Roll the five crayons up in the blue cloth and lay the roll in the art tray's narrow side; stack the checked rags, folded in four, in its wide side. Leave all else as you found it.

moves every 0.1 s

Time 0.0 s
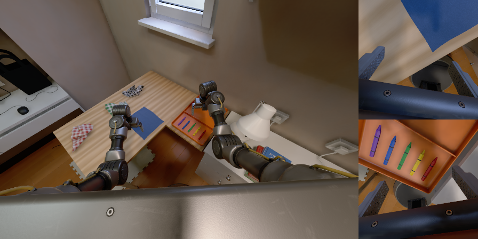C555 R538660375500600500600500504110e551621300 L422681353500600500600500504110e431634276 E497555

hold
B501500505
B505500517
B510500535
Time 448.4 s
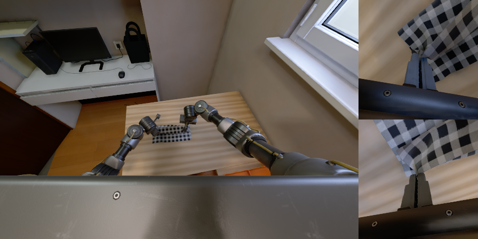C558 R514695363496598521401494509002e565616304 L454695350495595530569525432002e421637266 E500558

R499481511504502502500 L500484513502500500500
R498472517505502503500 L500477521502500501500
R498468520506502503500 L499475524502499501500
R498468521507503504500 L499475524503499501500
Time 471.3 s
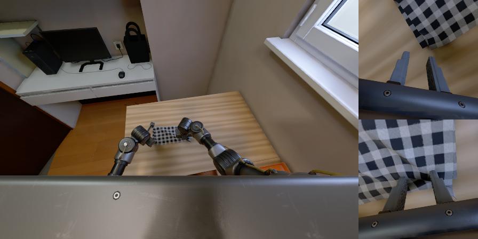C558 R508708340497600505600503508040e553633279 L450692330498597524576517437030e425641245 E500558

R508500487499500499500
R507500489
R506498492
R505491494499500500500
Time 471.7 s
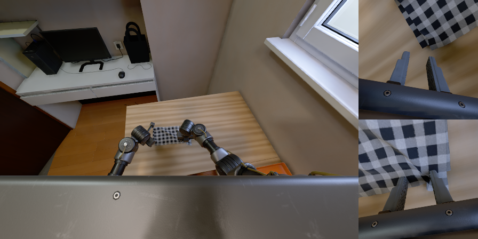C558 R511707336498600505600502508040e556635274 L450692330498597524576517437030e425641245 E500558

R504482495
R502477498499500500500
R502478498498500499500
R502486500
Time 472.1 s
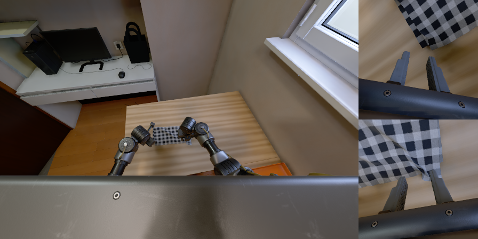C558 R512698335498600503600502508040e553636270 L450692330498597524576517437030e425641245 E500558

hold
R500500500
hold
hold
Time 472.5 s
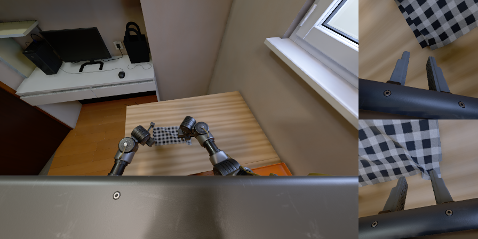C558 R512698335498600502600502508040e553636270 L450692330498597524576517437030e425641245 E500558

R502501505500500500497
R504503511500500499496
R506505519
R507507524499500499496
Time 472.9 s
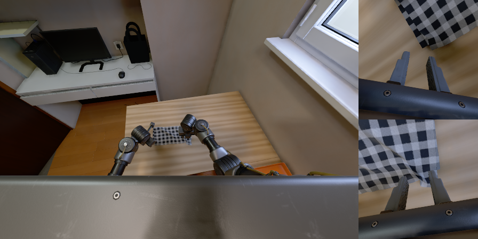C558 R514700340499600502600500508032e553635274 L450692330498597524576517437030e425641245 E500558

R507508524
R506509521
R503510515
R502511511
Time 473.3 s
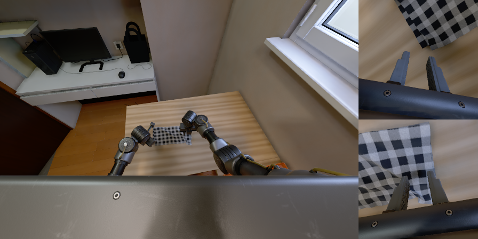C558 R516704348500600501600500508032e554630283 L450692330498597524576517437030e425641245 E500558

R500512507
R500511505
R500509502
R500507501
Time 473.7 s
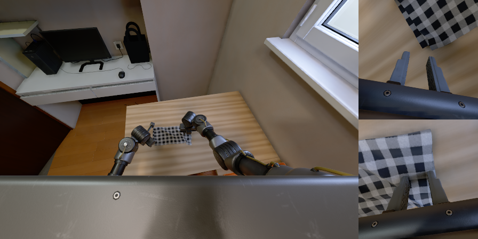C558 R516708349500600501600500508032e553628287 L450692329498597524576517437030e425641245 E500558

R500505500
R500503499500500500497
hold
R500502500500500500497
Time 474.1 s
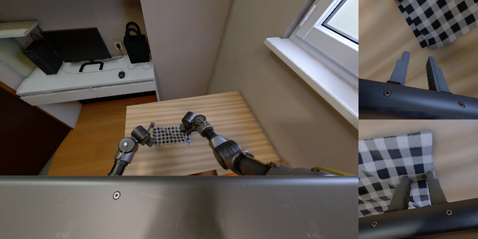C558 R516709350500600501600500508029e553628288 L450692330498597524576517437030e425641245 E500558

hold
R499501499500500500497
R498501499
R497502499500500501496
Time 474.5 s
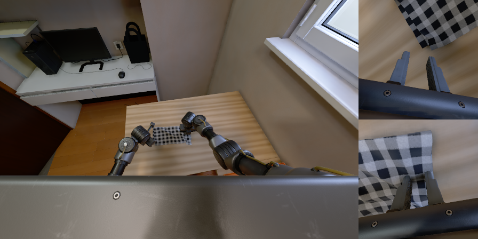C558 R516709349500600501600500508020e553628288 L450692330498597524576517437030e425641245 E500558

R497501499
R497501499500500500496
R496502499
R496502500500500500496
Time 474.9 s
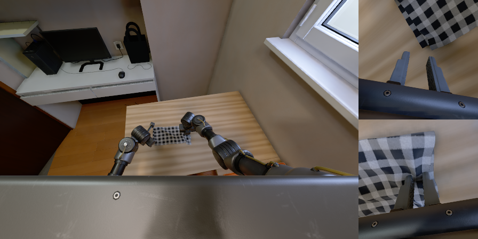C558 R515709350500600502600500508012e552628288 L450692330498597524576517437030e425641245 E500558

R496501499
R496501499500500501497
R496502499
R497502499500500500497
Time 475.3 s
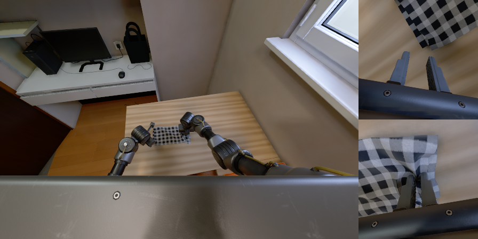C558 R513709349500600502600500508008e552628288 L450692330498597524576517437030e425641245 E500558

R497501499
hold
hold
R499502499499500501497
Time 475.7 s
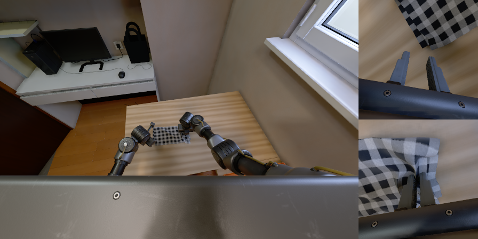C558 R513709349500600502600500508002e551627288 L450692330498597524576517437030e425641245 E500558

hold
R499502499500500500500
hold
R499501499500500500497
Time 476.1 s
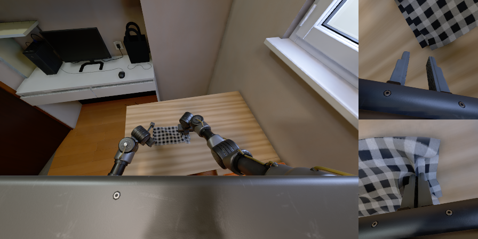C558 R512709349500600502600500508002e551627288 L450692330498597524576517437030e425641245 E500558

hold
hold
R500502500500500500506
hold
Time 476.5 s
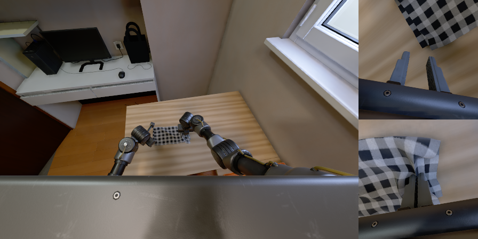C558 R512709349500600501600500508002e551627288 L450692330498597524576517437030e425641245 E500558

hold
R501500500
R501498500
R502497501
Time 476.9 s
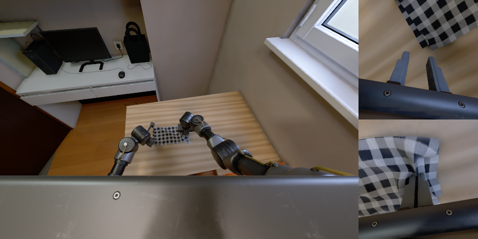C558 R512708349500600501600500508002e551627288 L450692329498597524576517437030e425641245 E500558

R503496502
R504496504
R505497506
R506499508501500501500
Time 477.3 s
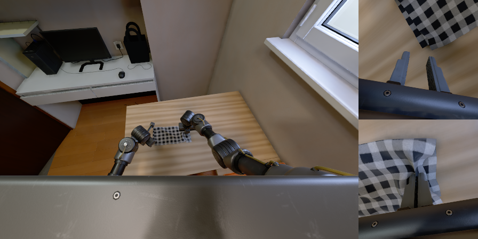C558 R514707351500600502600500508002e552627289 L450692330498597524576517437030e425641245 E500558

R507499509
R506499509
R504499507
hold
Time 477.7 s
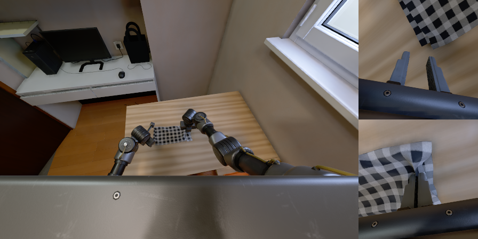C558 R516707354499600502600501508002e553626291 L450692330498597524576517437030e425641245 E500558

R500500501
hold
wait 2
R500500502501500501500
R500500504502500501500
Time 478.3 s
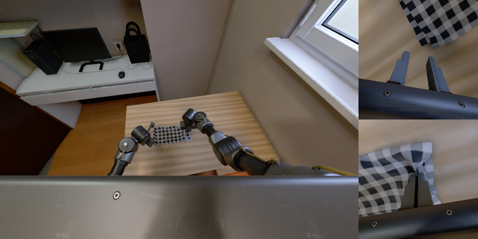C558 R516707355498600503600501508002e553626291 L450692330498597524576517437030e425641245 E500558

R501500507503500501500
R501500509503500501500
R501500509502500501500
R500501508502500501500
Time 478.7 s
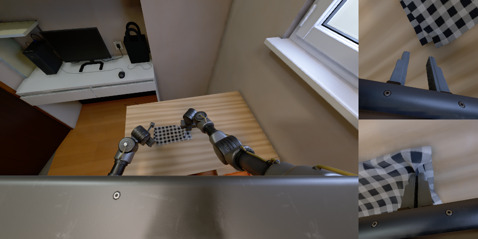C558 R516707358497600506600502508002e553625292 L450692330498597524576517437030e425641245 E500558

R499502505
R498503502501500500510
R498502500500500500507
R499501500500500500500
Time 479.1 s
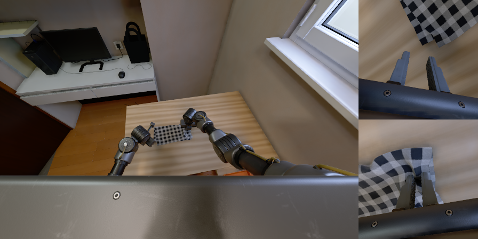C558 R516708359497600507600503508012e553624294 L450692330498597524576517437030e425641245 E500558

R500500500
R500500500500500500507
hold
hold
